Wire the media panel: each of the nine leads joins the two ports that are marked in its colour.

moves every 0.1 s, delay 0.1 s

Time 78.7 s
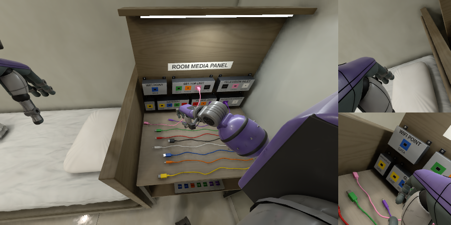C546 R511614343480597512460481590015t517526606i517568608m506544574r490540566e586594269 L419548302500600500545500411096t515512623i521394624m504394625r487393622e385538233 E473546

R459506508495516512500
R458512509496516512500
R457518511496516513500
R458524513496515513500
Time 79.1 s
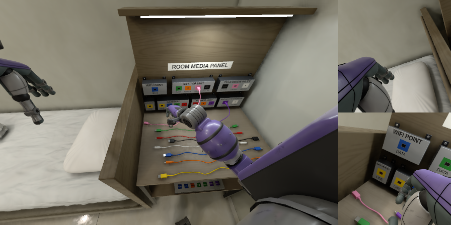C546 R493618347466593512485483597015t517526606i517568608m506544574r490540566e564604268 L419548302500600500545500411096t515512623i521394624m504394625r487393622e385538233 E473546

R459530515496515512500e453512493
R460536515496515511500e464506501
R463538515496514511500e475501509
R471536512497512509500e484498511
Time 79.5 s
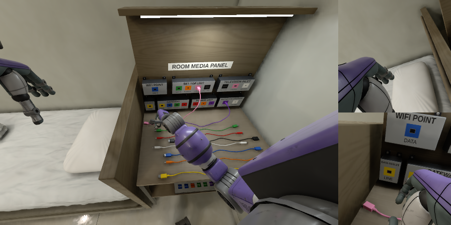C546 R478629352455588514506488599015t517526606i517568608m506544574r490540566e551607267 L419548302500600500545500411096t515512623i521394624m504394625r487393622e385538233 E473546

R478533510498509507500e489497511
R487526507499506505500e496497511
R494519504e501497509
R499511502e503498506
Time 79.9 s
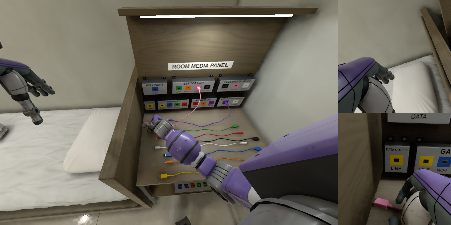C546 R469641356448584517518492598015t517526606i517568608m506544574r490540566e545606272 L419548302500600500545500411096t515512623i521394624m504394625r487393622e385538233 E473546

hold
hold
hold
R501503493
R503505488
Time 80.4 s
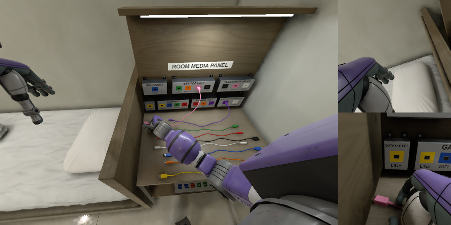C546 R469643356448584517518492598015t517526606i517568608m506544574r490540566e546605273 L419548302500600500545500411096t515512623i521394624m504394625r487393622e385538233 E473546

R503505489
hold
R500501499
hold
